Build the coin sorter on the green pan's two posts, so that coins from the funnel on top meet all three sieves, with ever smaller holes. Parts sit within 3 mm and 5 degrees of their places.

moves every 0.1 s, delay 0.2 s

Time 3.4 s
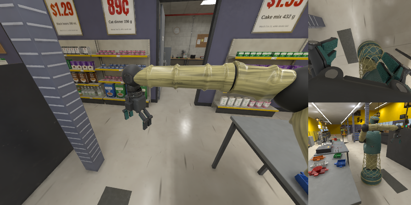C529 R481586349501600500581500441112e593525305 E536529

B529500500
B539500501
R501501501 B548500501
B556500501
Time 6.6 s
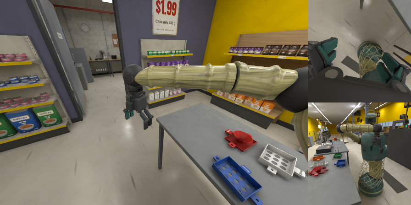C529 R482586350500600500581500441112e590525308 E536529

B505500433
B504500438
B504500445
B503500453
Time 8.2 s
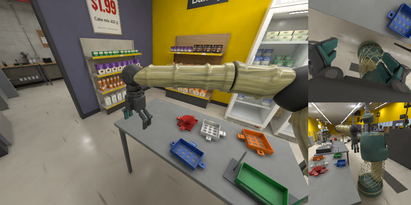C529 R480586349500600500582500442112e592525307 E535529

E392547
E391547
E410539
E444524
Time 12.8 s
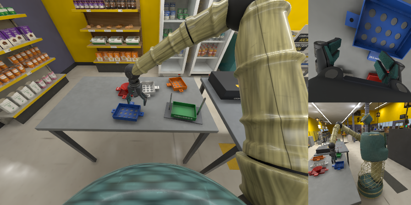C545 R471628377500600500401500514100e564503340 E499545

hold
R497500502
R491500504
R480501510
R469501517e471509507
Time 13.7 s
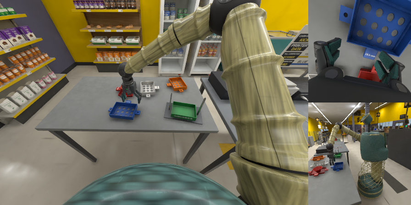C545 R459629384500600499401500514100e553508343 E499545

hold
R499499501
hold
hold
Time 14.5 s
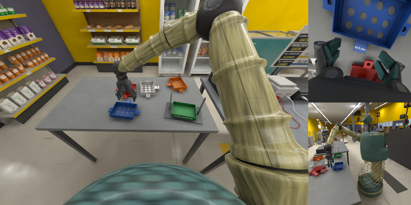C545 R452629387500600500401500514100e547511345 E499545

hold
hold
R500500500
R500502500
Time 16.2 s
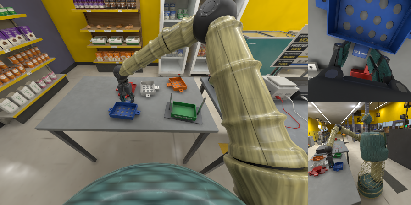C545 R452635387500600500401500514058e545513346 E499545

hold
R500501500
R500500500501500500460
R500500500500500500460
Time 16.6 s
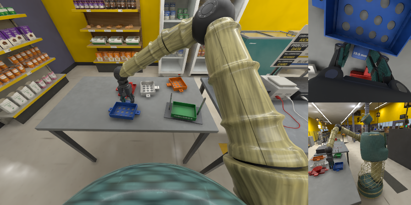C545 R452637386500600500401500514055e545514347 E499545

R500499500500500500460
R500499500500500501490
R500499500500500500490
R500500500500500500490
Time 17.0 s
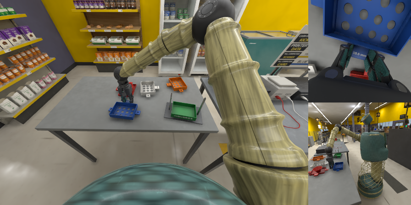C545 R452637387500600500401500514039e545514346 E499545

hold
hold
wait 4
R500496499
R500491499
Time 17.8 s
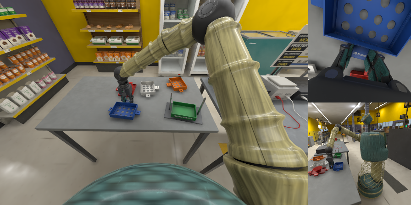C545 R452637387500600500401500514039e545514346 E499545

R500483500
R501475500499499500500
R506469498499494500500
R512467495500487500500
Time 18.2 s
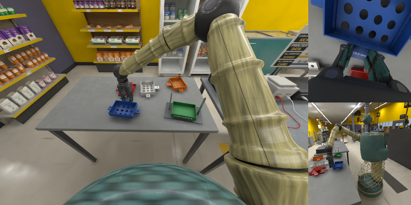C545 R452632386500600501401500514039e546512345 E499545

R521461492500477500500
R527456490499470500500e542486490
R531452490499467500500
R533451489499465500500
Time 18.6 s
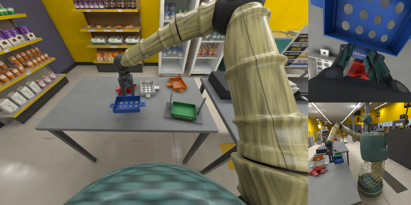C545 R459616384500600501401500488039e557506342 E499545

R533456489499465499500
R533463488499464499500
R532477488499465499500
R532488489499465500500
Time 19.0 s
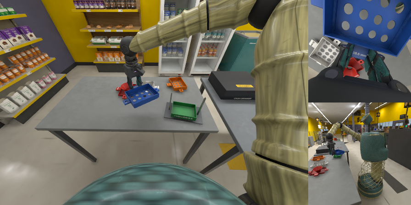C545 R473596379499600501421500439039e577502337 E499545

R533496489499464500500
R533499488500464499500
R532500488500465499500
R531500488499465499500
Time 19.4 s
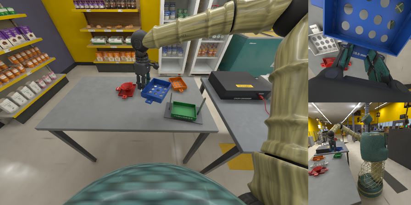C545 R488591374499600500465500406039e596506335 E499545

R533500488499465499500
R533500489500465499500
R532499488500465499500
R531500488499465499500
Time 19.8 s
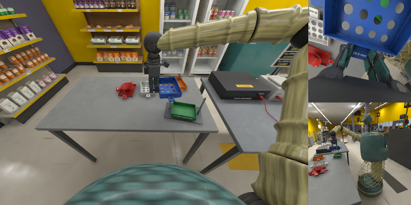C545 R502591369499600500517501402039e613513332 E499545

R532500489499465499500
R532500489500465499500
R532499488500465500500
R531499488500465499500
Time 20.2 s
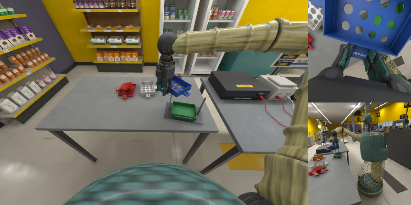C545 R516591364499600500566500425039e628521327 E499545

R528499490500469499500
R523500491500474499500
R515500494500483499500
R508499497500491499500
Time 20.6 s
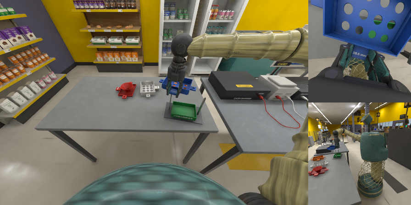C545 R529591360499600500594501465039e641528319 E499545

hold
hold
hold
hold
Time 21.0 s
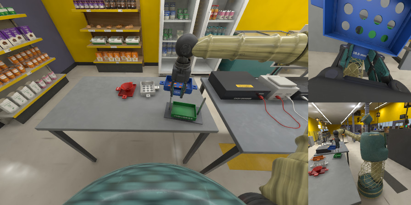C545 R533591358500600499597500477039e645530317 E499545

R501500498
R504501495
R512502488501499500500
R519503480
R524504474e525513477
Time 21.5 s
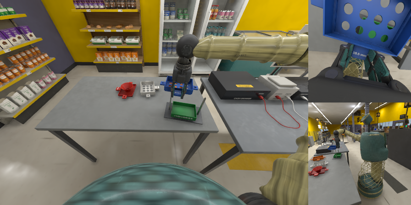C545 R534592357500600499597500477039e646531316 E499545

R525505473
R521504478
R514503484
R507503492
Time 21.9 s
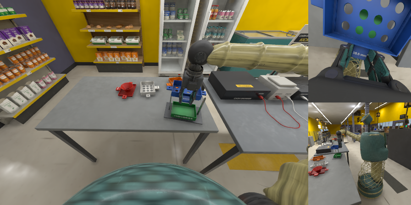C545 R544594346499600500598501478039e656536306 E499545

R502504498
R500507500
R499511500
R499511500
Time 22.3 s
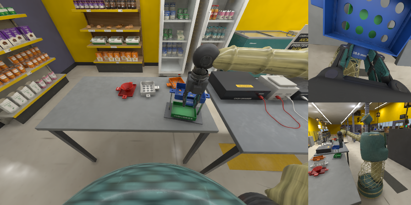C545 R548596344500600500598500478039e660538302 E499545

R499510500
R500506499
R500503499
hold
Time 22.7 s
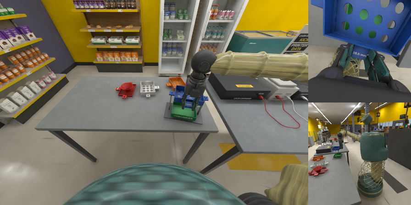C545 R547601344500600500598500478039e660539303 E499545

R500500500500500500500
hold
hold
R499502500
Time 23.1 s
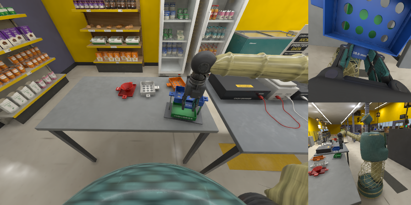C545 R548601344500600500598500479039e661540303 E499545

R499507500
R500517500
R500528500
R500537500
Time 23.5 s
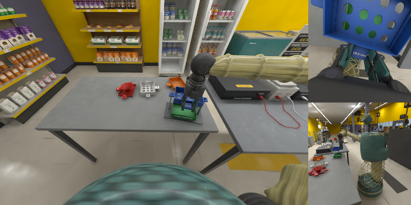C545 R547604344500600500598500478039e661540303 E499545

R499539500e500518508
R499536499
R500529499
R500519499
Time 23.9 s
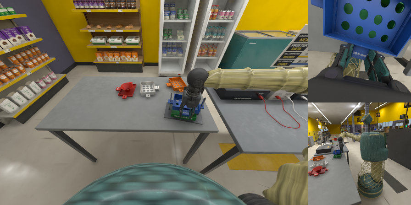C545 R547620344500600499598500478039e660546306 E499545

R499511499
R499505500
R500502500
hold
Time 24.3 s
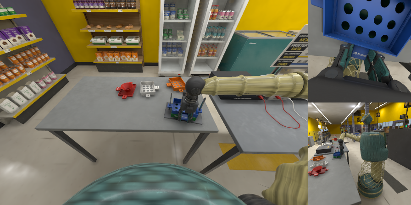C545 R547628344500600500598500479039e660550308 E499545

hold
R499500500500500500510
R499500500500500500509
hold
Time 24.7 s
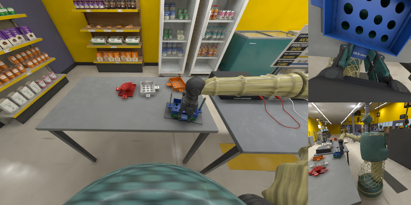C545 R548629344500600500598500479039e660550308 E499545

hold
R500499500500500500540
R500497500500500500540
R500493500500500500540
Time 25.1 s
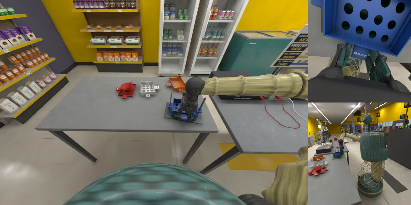C545 R547629344500600500598500479048e660550308 E499545

R499485500500500500531
R499477500
R500473500
R500470500
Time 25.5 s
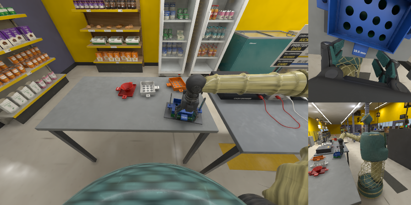C545 R547624344500600500598500479088e660549307 E499545

R499465500e500489495
R499459502500501500500
R498460512500504500500
R495465524499508500500
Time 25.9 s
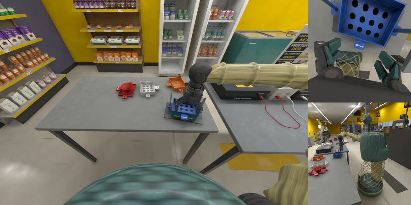C545 R547609344500600500598500478100e661544305 E499545

R492479541499514500500
R490491555500519500500
R490497562500521500500e474493529
R489500565500522499500e473496531
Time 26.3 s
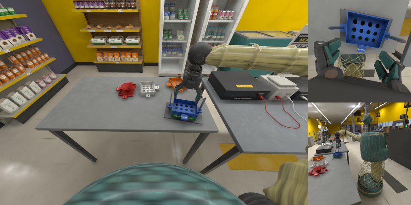C545 R545597357499600500593500463100e656537307 E499545

R489502565501522499500
R488504566501522500500
R489511565501522500500
R490521564502522500500
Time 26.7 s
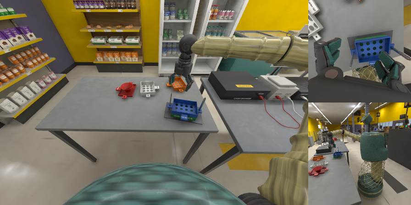C545 R540596385500600499576499435100e644534320 E499545

R490531560502520500500
R490537557501519500500
R490541555501519500500e467522530
R491543553502518499500e467526529
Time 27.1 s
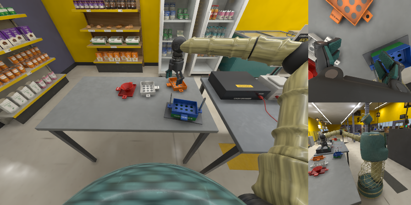C545 R536606412500600498552499414100e629535334 E499545

R492542551502517499500e467525526
R493536545502515500500e469521522
R495525530502510500500
R497514515502506500500
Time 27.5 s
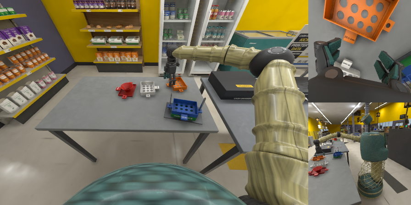C545 R532623435500600498528498404100e613545346 E499545

R499505505
R500501501
hold
hold
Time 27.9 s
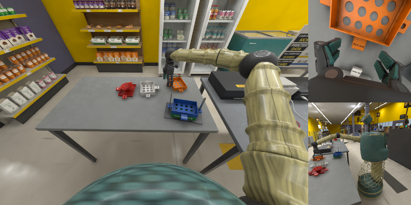C545 R531628441500600500520500402100e607550351 E499545

R500500500
R501502501
R501503502
R502504502
R502504502500501500500
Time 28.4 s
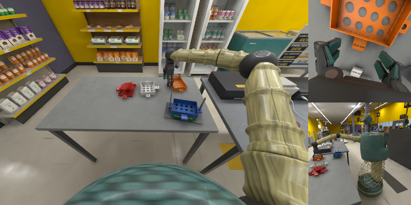C545 R531629441500600500520500402100e607550350 E499545

R502503502
R502503502
R501504501
R501505500
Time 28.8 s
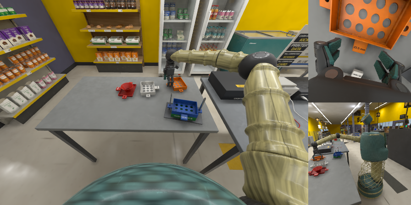C545 R532631442500600500519500402100e607551351 E499545

R500505500
R500504500
R500504500
R500504500500500500470
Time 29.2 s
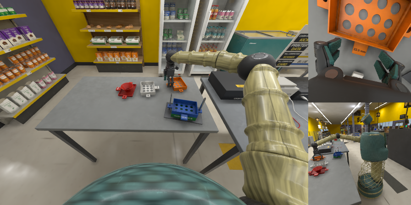C545 R533633443500600500519500402100e607552351 E499545

R500505500
R500505500500500500460
R501504499500500500474
R500504499
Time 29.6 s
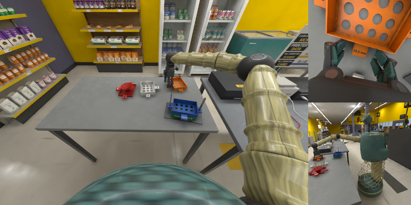C545 R533635443500600500519500402067e607553351 E499545

hold
hold
R500500500500500500460
R500499500500500500460
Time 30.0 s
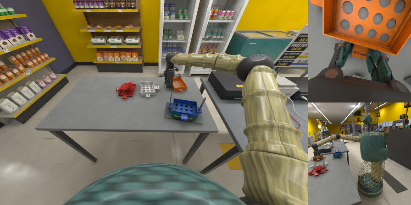C545 R533636443500600500519500402055e607554351 E499545

R500500500500500500460
R500500500500500500490
R500500500500500499490
R500500500500500499490
hold
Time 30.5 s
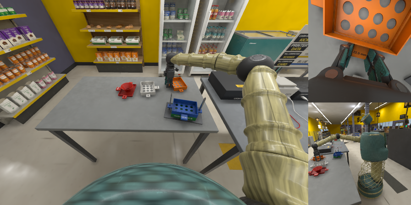C545 R533636443499600500519500402039e607554351 E499545

hold
R499499500500500500500
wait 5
R500499499
hold
hold
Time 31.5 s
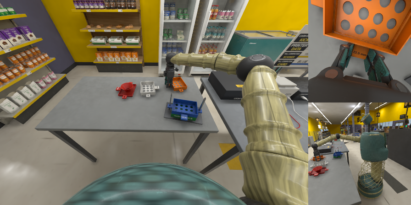C545 R533636443500600500519500402039e607554351 E499545

hold
R500496500
R500491500
R500483499
R500477497500499500500
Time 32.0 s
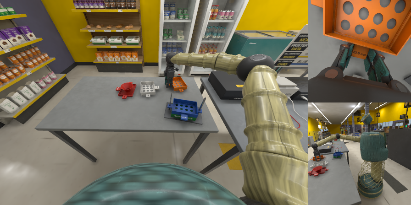C545 R533636443500600500519500402039e607553351 E499545

R501472490500496500500
R502470479500493499500
R505467464500489499500
R506465452500484500500
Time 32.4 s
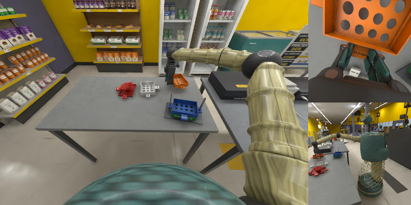C545 R534626439500600500523500403039e609549349 E499545

R508464446499482500500
R508464445499482500500
R507464445499482499500
R507464443498481499500
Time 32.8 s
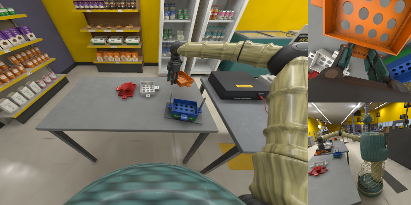C545 R536611419500600501545501411039e623540339 E499545

R507466442498480500500
R508471441499480500500e529494471
R509480439499480499500e529499472
R508488437499479499500
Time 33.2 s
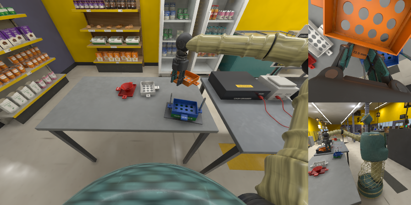C545 R539598397499600501566501425039e637533326 E499545

R508494437498479500500
R508498436498479500500
R508500439499480499500
R508501444499481499500
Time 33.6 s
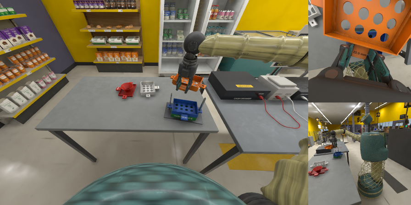C545 R544592367499600501588501452039e650533314 E499545

R506502456499485500500e516509482
R503504472499491500500e511509490
R501505487499495500500
R500505495
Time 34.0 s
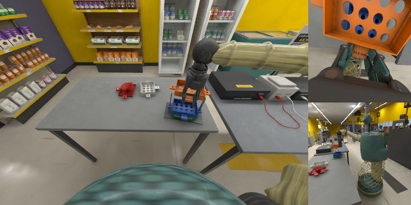C545 R547592346500600501597501475039e659536303 E499545

R499503499
hold
R499500500
hold
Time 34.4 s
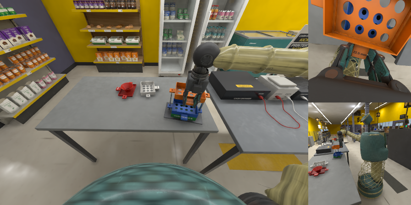C545 R547594343500600500598500478039e660538302 E499545

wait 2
R500501500
R500502500
R500506500
R499510500
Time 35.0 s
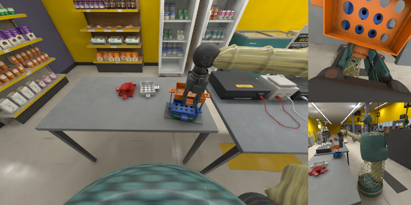C545 R547595343500600500598500478039e660538302 E499545

R499511500
R500510500
R500507499
R499504499
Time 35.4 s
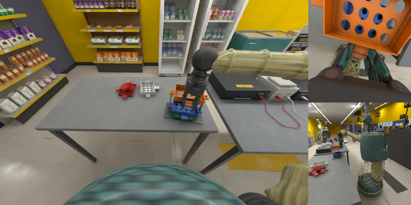C545 R547599343500600500598500478039e660539303 E499545

hold
hold
hold
R500501500
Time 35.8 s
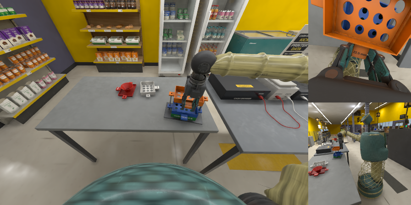C545 R547601343500600500598500478039e661540303 E499545

R500505500
R500514500
R499521500
R499527500
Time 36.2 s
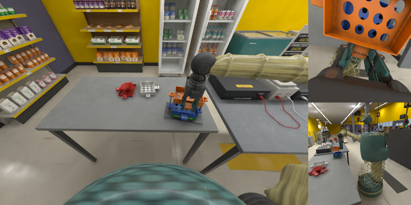C545 R547603343500600500598500478039e661540303 E499545

R500530500
R500527499
R499520499
R499512500
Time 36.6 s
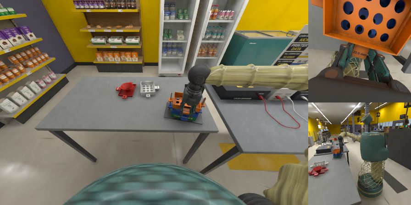C545 R547615343500600499598500478039e661544305 E499545

R499506500
R500503500e500505501
R500501500
hold
